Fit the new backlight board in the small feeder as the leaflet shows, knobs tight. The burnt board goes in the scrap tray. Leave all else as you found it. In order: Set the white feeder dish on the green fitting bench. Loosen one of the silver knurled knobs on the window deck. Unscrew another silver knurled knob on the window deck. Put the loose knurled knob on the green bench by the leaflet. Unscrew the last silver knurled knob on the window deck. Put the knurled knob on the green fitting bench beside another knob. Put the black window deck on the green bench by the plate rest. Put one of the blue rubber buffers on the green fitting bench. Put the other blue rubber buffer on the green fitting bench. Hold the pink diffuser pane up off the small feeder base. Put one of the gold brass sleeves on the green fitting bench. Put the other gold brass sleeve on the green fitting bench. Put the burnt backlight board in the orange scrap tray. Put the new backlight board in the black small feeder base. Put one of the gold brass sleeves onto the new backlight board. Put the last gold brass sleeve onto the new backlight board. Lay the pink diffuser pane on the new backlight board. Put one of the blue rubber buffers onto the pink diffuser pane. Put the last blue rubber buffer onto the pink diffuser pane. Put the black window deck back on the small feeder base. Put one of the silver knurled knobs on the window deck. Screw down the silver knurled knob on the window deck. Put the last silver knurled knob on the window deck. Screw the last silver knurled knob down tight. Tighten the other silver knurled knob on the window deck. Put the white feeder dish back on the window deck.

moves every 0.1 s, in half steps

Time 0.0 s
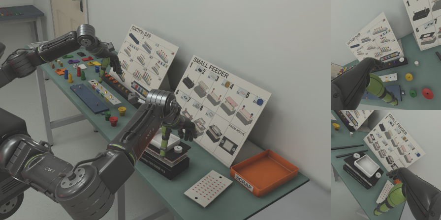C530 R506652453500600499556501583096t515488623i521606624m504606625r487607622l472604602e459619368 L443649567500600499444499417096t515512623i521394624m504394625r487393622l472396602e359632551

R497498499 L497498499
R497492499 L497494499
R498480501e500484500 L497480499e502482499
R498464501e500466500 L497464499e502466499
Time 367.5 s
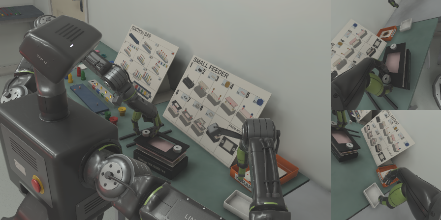C530 R554653428500600500530500596040t515519624i524574625m506574625r490540566l479540559e537624333 L484667492499600500400499494034t515478625i524429625m506429626r490460566l479461560e398593530

L501498502499416498500
L502496499500402500500
L500498500502392499500e608468462
L499498503502388499500
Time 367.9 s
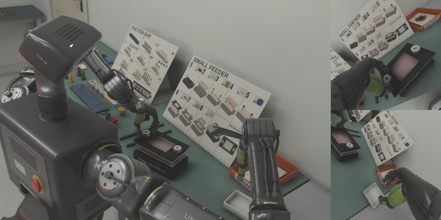C530 R554653428500600500530500596040t515519624i524574625m506574625r490540566l479540559e537624333 L484667492500600499428500431034t515478625i524429625m506429626r490460566l479461560e415590526

L499498503500386500500e607480445
L498500501501386502500
L497498502501386502500
L496498500500384500500e569510460
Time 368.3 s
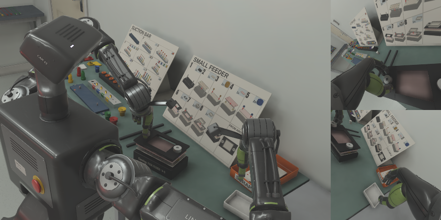C530 R554653428500600500530500596040t515519624i524574625m506574625r490540566l479540559e538624333 L484667493501600500503500400034t515478625i524429625m506429626r490460566l479461560e434589516

L496500500498390501500e554504462
L497500499498404501500e540492461
L497498499499416503500e531462443
L497498499500444500500e520454445
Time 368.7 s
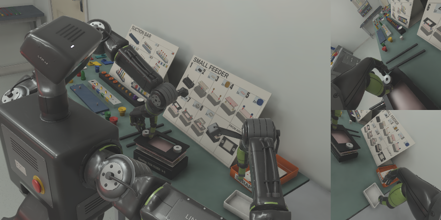C530 R554653429500600500530500596040t515519624i524574625m506574625r490540566l479540559e538624333 L484667493500600500564500423034t515478625i524429625m506429626r490460566l479461560e443586507

hold
L496498500500496500500
L497498502
hold
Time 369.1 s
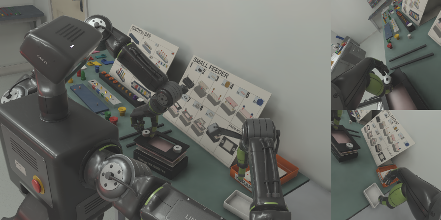C530 R554653428500600500530500596040t515519624i524574625m506574625r490540566l479540559e538624333 L484667493500600500576500435034t515478625i524429625m506429626r490460566l479461560e444583503

Lt500495500i500503501m500504500
L497498499500502500500t500494500i500504501m500506500
L497498499500504500500t500494500i500505500
L497498499499506498500t500497499i500502499m500501499
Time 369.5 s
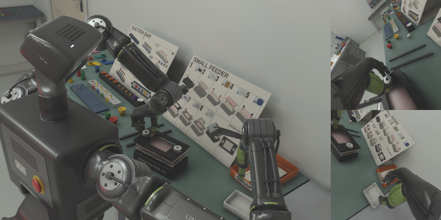C530 R554653428500600500530500596040t515519624i524574625m506574625r490540566l479540559e538624333 L484667493500600500575500434025t515474625i524433626m506434626r490460566l479461560e444583503

L497498502499510498500t501488497i499505498m500504498r500499499l500500499
L497498502500526500500t502479493i499509497m499508496r500500497l500500497
L496498500501548502500t503469488i498514496m499513495l501500497
L496498500500570500500t502469488r500500497e479480501
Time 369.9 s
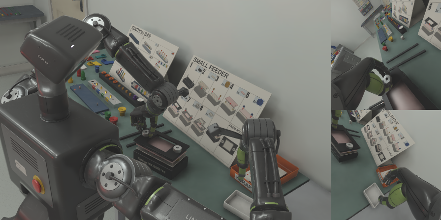C530 R554653428500600500530500596040t515519624i524574625m506574625r490540566l479540559e538624333 L485667492500600500561500421020t516471624i523437624m506436624r490460563l479461557e443581504

L497498502500584500500t502469488i498513496m500513495r500500497l501499498
L496496500500592500500r500500497l500500498
L496498500500594500500t501472489i499512496m500511495r500500497l500500498e451504542
L496498500500594500500t500475491i499511497m500510496r500500497l500500498
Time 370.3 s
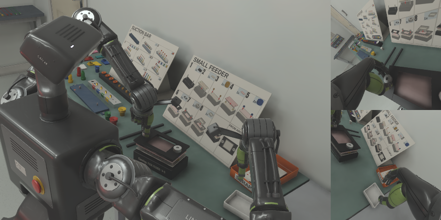C530 R554653428500600500530500596040t515519624i524574625m506574625r490540566l479540559e538624333 L484667492500600500500500400019t517470624i524437625m506436624r490460560l479461555e434579509

L496498500500594500500t499479493i499509498m500508497l500499498
L497498499500594500500t499482494i498507498m500507497r500499498l500499498
L497498499500596500500t499485495i498506498m500506498l500499498
L497498499500596500500t499487496i499505498m500505498r500499499
